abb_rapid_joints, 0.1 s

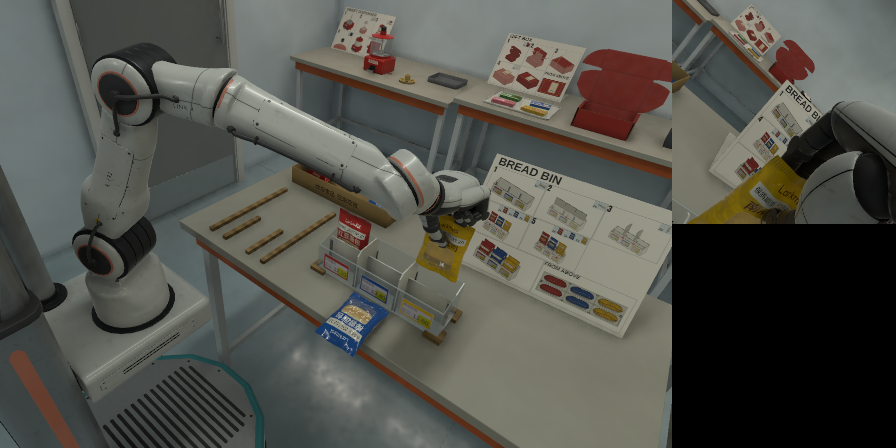R joints 66 15 93 46 63 -116, 489 -508 227, 35 -16 -92, 93 -1 36, 15, tips 21 44 178, 34 80 179, 9 82 179, -14 58 92, -30 56 83. Torso joints 387. Base. Camera -212 -718 723, 67 46 -59, 61 -79 7
MoveAbsJ [66.4,14.8,92.7,46.4,62.7,-116.2], vmax, fine, tool0;
g_MoveTo 15.2;
Set_thumb [20.7,44.3,177.7];
Set_index [34.5,80.0,178.7];
Set_middle [8.7,81.7,179.1];
Set_ring [-13.9,57.7,92.4];
Set_little [-30.3,55.6,83.3];
Set_torso [387.5];
Set_base [0.0,0.0,0.0];

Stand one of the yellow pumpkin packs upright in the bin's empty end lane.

MoveAbsJ [66.5,16.2,95.3,49.8,60.8,-120.2], vmax, fine, tool0;
g_MoveTo 0.0;
Set_thumb [21.8,50.2,176.5];
Set_index [33.6,77.2,177.6];
Set_middle [8.6,79.1,178.1];
Set_ring [-13.9,57.7,92.6];
Set_little [-29.5,55.7,82.4];
Set_base [0.0,-0.1,0.0];
